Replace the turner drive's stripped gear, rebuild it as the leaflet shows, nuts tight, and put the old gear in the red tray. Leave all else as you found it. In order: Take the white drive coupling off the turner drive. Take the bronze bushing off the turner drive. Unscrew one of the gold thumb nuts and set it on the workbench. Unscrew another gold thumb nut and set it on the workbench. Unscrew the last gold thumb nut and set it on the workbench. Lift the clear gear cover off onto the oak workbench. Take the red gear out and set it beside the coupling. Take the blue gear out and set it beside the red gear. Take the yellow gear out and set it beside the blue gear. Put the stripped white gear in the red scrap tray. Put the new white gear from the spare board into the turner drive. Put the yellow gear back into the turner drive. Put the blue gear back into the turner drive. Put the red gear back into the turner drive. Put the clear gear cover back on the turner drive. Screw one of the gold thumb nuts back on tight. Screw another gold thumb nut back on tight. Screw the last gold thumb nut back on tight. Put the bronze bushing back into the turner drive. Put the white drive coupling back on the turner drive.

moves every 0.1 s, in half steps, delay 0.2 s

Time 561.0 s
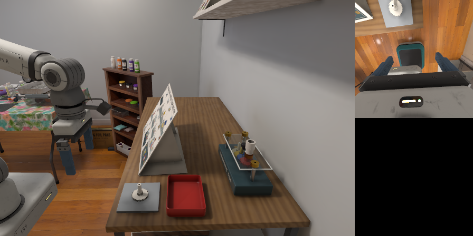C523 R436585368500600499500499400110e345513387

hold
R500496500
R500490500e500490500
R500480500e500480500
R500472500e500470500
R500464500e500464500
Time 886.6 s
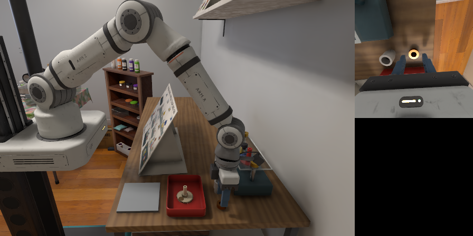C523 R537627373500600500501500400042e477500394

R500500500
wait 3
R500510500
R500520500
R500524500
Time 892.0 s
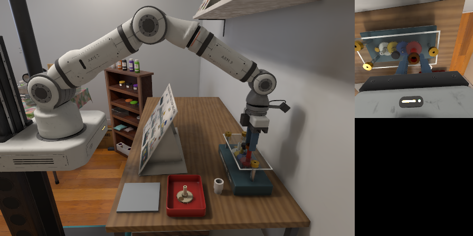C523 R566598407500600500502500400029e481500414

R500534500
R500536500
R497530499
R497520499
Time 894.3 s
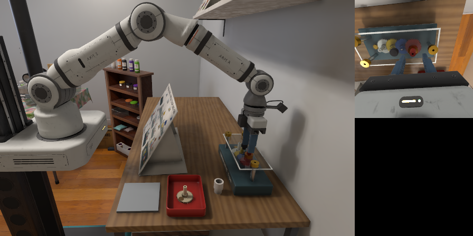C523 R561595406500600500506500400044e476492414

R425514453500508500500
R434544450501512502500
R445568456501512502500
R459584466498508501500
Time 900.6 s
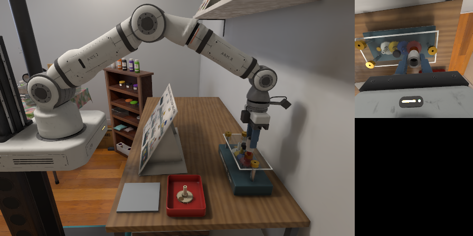C523 R566596407500600500501500400031e481499414

R500526500
R500530500
hold
hold
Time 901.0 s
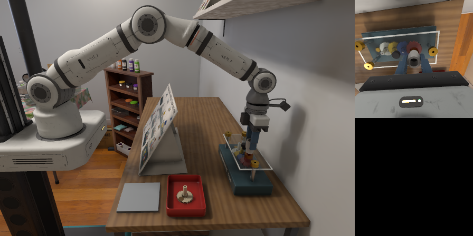C523 R566597407501600500501500400031e481500414

R499510498
R499500498
R499492498
R497484499
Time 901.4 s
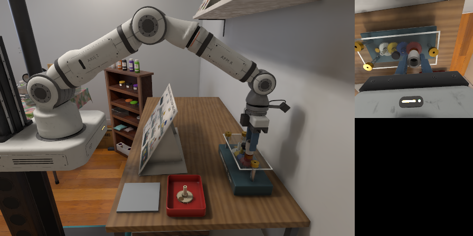C523 R566598407500600500501500400031e482501414

hold
R500494500
hold
hold
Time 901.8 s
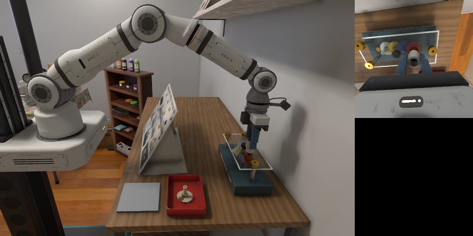C523 R566596407500600500501500400031e481499414

R500504500
R500510500
R500512500
R499508498
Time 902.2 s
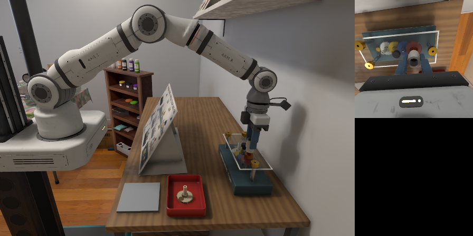C523 R566597407500600500501500400031e481500414

hold
hold
R500500500500500500529
hold
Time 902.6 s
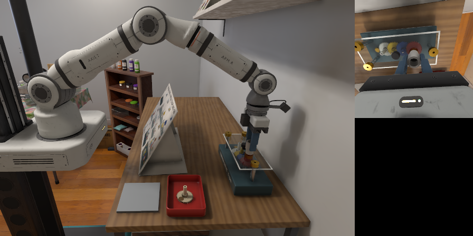C523 R566598407500600500501500400031e481500414

hold
hold
R498500501
hold
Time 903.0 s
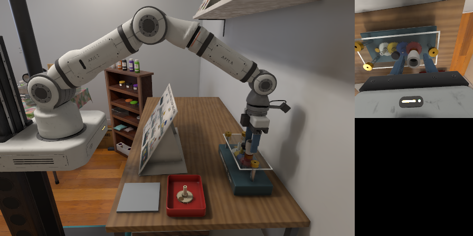C523 R566599407500600500501500400053e481500414

hold
hold
R500482500500500500540
R499460498500500500540
R493430500500500500540
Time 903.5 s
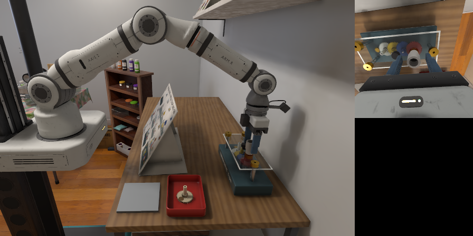C523 R566598407500600500501500400060e481500414

R482414501500500500539
R467422503
R454444504
R458468503
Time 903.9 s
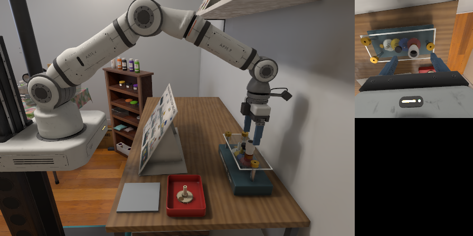C523 R564584407500600500501500400094e475490415

R471482503
R485494502
R496498500
hold
